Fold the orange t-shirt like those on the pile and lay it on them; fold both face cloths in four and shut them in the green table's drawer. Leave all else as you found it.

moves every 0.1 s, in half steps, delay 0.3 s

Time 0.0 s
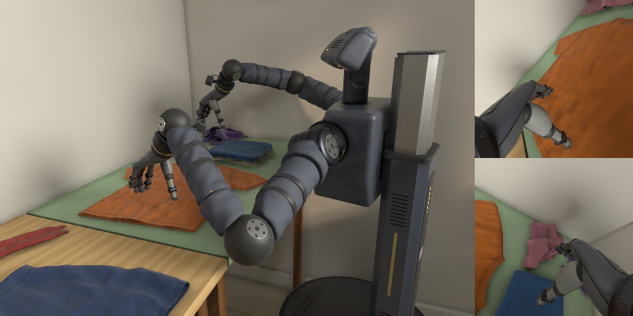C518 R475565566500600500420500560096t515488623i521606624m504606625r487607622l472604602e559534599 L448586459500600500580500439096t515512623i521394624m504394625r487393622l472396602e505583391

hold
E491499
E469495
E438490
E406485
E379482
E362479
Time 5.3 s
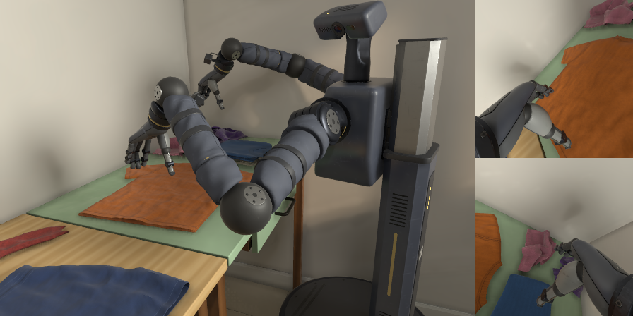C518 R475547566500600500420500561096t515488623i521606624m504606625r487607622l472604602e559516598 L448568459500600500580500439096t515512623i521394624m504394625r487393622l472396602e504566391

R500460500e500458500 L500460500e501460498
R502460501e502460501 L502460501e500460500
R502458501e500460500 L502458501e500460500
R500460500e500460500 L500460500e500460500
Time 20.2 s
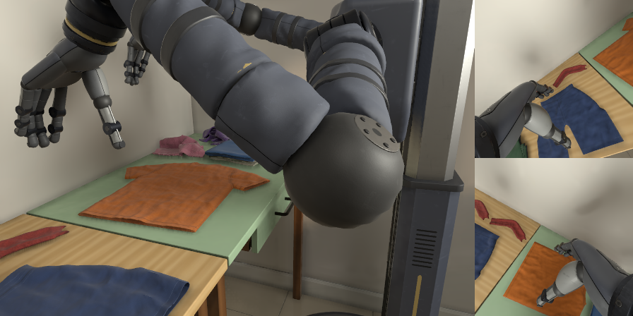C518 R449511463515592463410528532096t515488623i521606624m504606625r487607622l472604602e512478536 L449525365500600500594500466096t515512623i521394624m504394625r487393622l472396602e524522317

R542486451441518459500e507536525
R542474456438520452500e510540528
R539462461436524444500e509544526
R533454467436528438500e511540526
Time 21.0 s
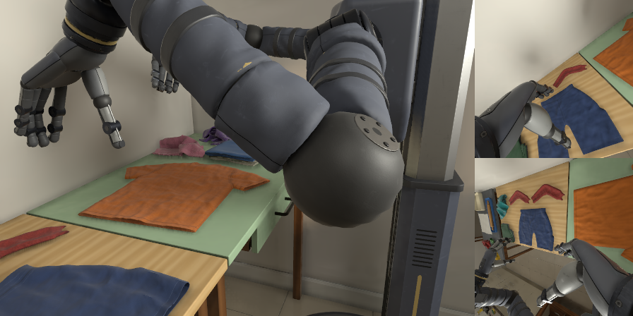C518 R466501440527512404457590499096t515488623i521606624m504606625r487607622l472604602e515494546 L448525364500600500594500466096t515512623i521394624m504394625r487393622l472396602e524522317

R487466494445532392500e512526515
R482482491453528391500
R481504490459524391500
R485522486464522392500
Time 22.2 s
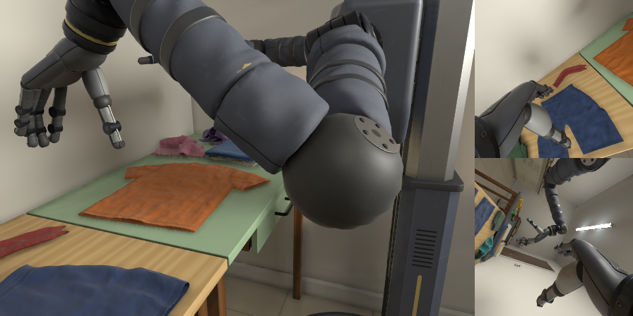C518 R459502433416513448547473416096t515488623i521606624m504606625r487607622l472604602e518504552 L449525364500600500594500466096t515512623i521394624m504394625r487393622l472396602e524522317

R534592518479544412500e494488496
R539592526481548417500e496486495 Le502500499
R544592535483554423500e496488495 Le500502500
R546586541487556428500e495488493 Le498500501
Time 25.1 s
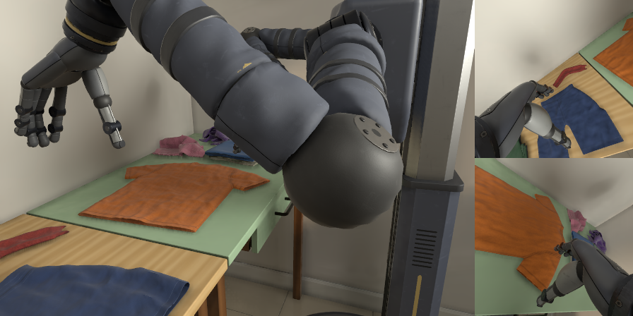C518 R510572491500600500424500565096t515488623i521606624m504606625r487607622l472604602e515495547 L449525364500600500594500466096t515512623i521394624m504394625r487393622l472396602e524522317

L498526513499496496500e494510506
R501500502 L500530517501496496500e494514506
L501538521500494494500e492516507
L500544525497492492500e490516508
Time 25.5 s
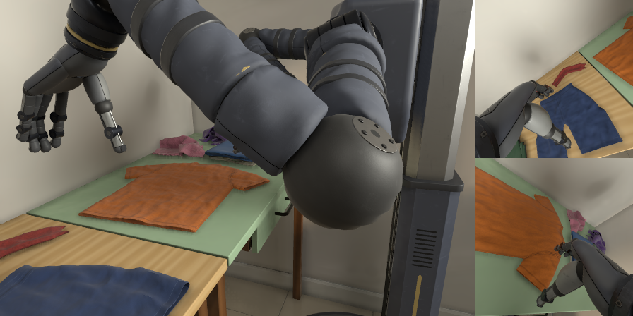C518 R510572491500600500425500566096t515488623i521606624m504606625r487607622l472604602e515495547 L448527365501600500595499468096t515512623i521394624m504394625r487393622l472396602e523523318

L500546530498494494500e489518510
L502550535498494494500e486522514
L504552541498494494500e486524514
L508552546498494494500e484522514
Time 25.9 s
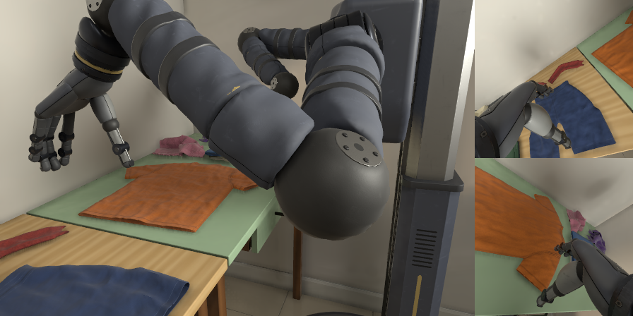C518 R510572491500600500425500566096t515488623i521606624m504606625r487607622l472604602e515495547 L449536370506600499596494472096t515512623i521394624m504394625r487393622l472396602e522526319

L510552552499496496500e483524517
L512550557499498498500e479524520
L513548561499498498500e478524521
L516546564497498499500e474522522
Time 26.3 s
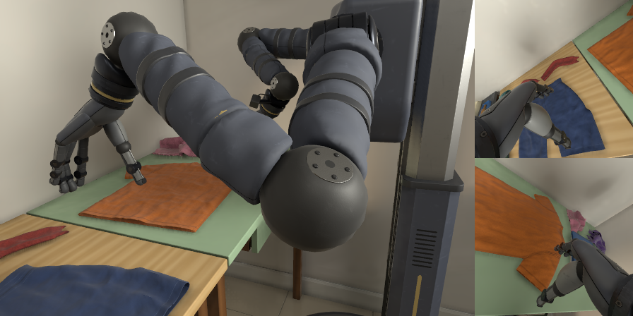C518 R510572491500600500425500566096t515488623i521606624m504606625r487607622l472604602e515495547 L450547379511599498597489477096t515512623i521394624m504394625r487393622l472396602e518531322

L520542567498500501500e474520522
L521538567501502502500e474518522
L525534565501502504500e475516524
L527530565501504504500e475514524
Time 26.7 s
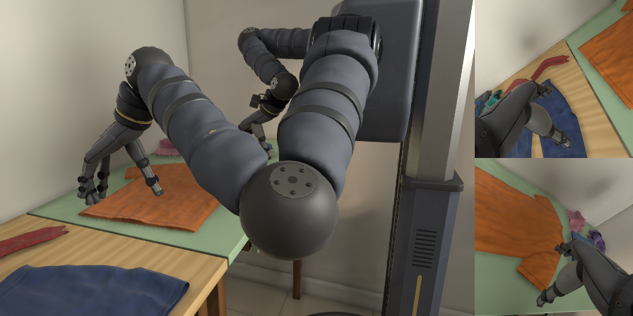C518 R510572491500600500425500566096t515488623i521606624m504606625r487607622l472604602e515495547 L453558392512599496597487479096t515512623i521394624m504394625r487393622l472396602e513536326

L528526562502504506500e475510524
L530522560502506506500e474508522
L530516555502506506500e474506522
L529514551502506506500e475506519
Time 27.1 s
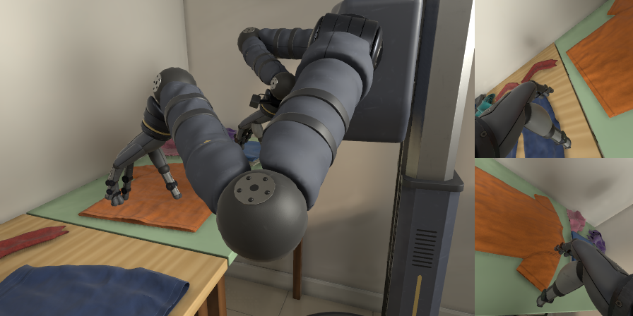C518 R510572491500600500425500566096t515488623i521606624m504606625r487607622l472604602e515495547 L458565406510599496597489477096t515512623i521394624m504394625r487393622l472396602e507539332

L529512545504506505500e477502519
L526508537504504505500e480500516
L524506532504504505500e484500516
L521506529503504503500e484498514
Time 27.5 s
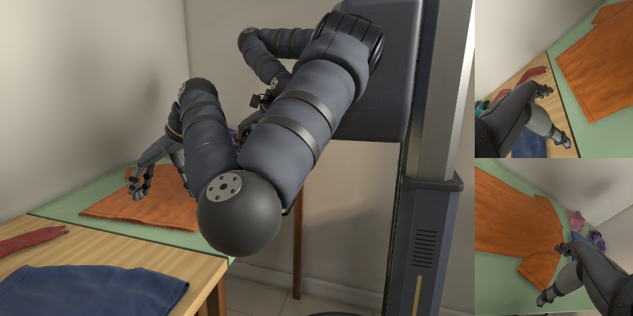C518 R510572491500600500425500566096t515488623i521606624m504606625r487607622l472604602e515495547 L464570419505600497596494472096t515512623i521394624m504394625r487393622l472396602e501541337

L519504523503504503500e487498511
L514502516e490498508
L510502511501502502500e491498505
hold
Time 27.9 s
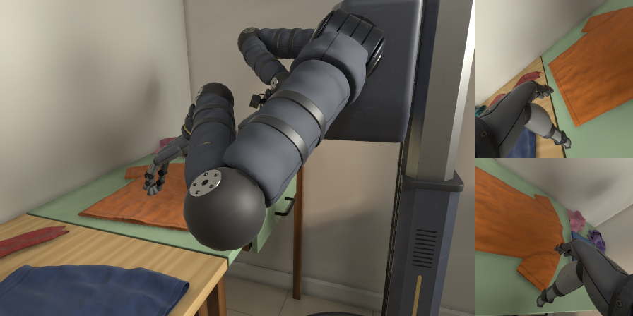C518 R510572491500600500425500566096t515488623i521606624m504606625r487607622l472604602e515495547 L469571426502600499595498469096t515512623i521394624m504394625r487393622l472396602e497541340

L503500501
hold
hold
hold
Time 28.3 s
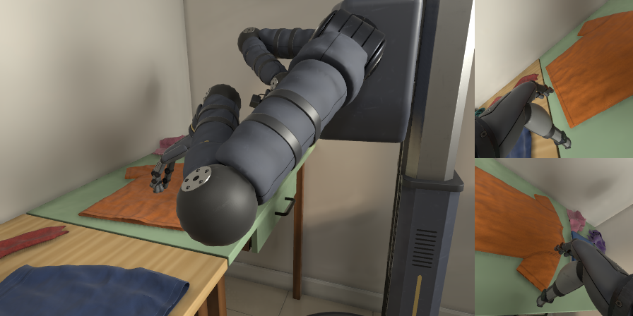C518 R510572491500600500425500566096t515488623i521606624m504606625r487607622l472604602e515495547 L471572429500600500595500468096t515512623i521394624m504394625r487393622l472396602e496541342

R500506500t500508501i500492501m500492500r500492500l500494503 L500506500t500492501i500508501m500508500r500509500l500506503
R500512500t500512501i500488501m500488500r500488500l500491505 L500512500t500489501i500512501m500512500r500512500l500509505
R502514499t500512501i500487501m500488500r500488500 L500514500t500489501i500513501m500512500r500512500
R502514499t500512500i500489500m500488500r500488500l501494503 L500512500t500488500i500511500m500512500r500512500l500506503
R500512500t500512500i500488500m500488500r500488500l501491503 L500512500t500488500i500511500m500512500r500512500l501508503
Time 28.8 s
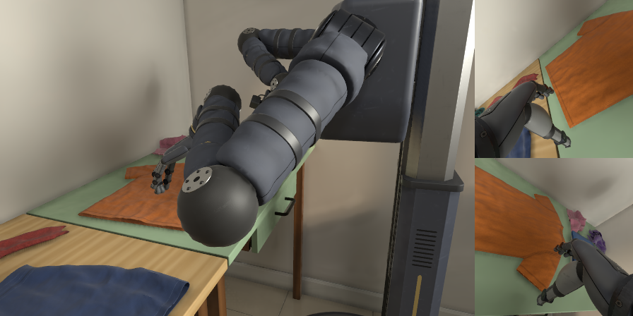C518 R510573491500600500425500566094t515492624i521601625m504602625r488602622l472601604e515495547 L471573429500600500595500468094t515508624i521399625m504398625r488398622l472399604e496541342

R500512500t500513500i500489500m500488500r500488500l501490502 L500514500500502500500t500488500i500511500m500512500r500512500l501510502
R500514500t500512500i500489500m500488500r500488500l500489501 L500514500t500488500i500511500m500512500r500512500l500511501
R500514500t500511500i500488500m500488500r500488500l500488500e496502495 L500514500t500489500i500512500m500512500r500512500l500512500
R500514500t500509500i500495500m500493500r500495500l500489500 L500514500t500490500i500505500m500505500r500505500l500511500
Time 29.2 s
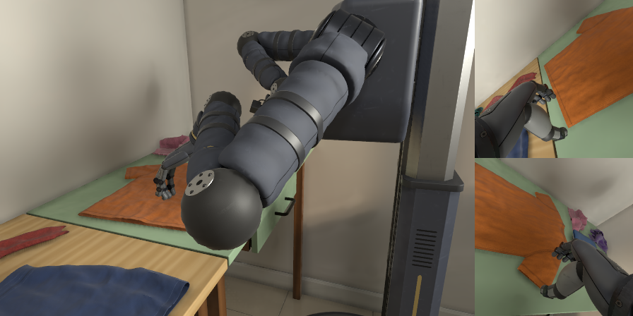C518 R510575491500600500425500566063t515508624i521585626m504586625r488586622l473591609e515498546 L471576429500600500595500468064t515493624i521415626m504414625r488414622l472409608e497542341

R500512500t500502500i500495500m500495500r500495500l500495500 L500512500t500498500i500506500m500505500r500505500l500506500
R502512499t500502500m500497500r500497500l500497500 L500512500t500498500i500503500m500503500l500504500
R502514499t500502500i500497500m500499500 L500514500t500499500m500501500
R500514500t501513498i500492499m500496499 L500514500t501486497i500507498m500503499
